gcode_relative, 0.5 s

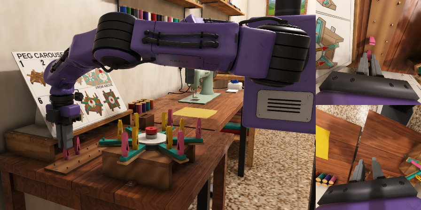R 379 -261 216, 0 0 -100, -45 89 0, 24. L 639 177 60, 0 1 -100, -100 7 0, 11. Base. Camera 69 793 346, 38 -90 -21, -92 -39 -1

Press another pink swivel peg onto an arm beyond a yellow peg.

T2 G91 G1 X-0.4 Y0.1 Z25.5 A0.0 B0.0 C-0.3 S0.0
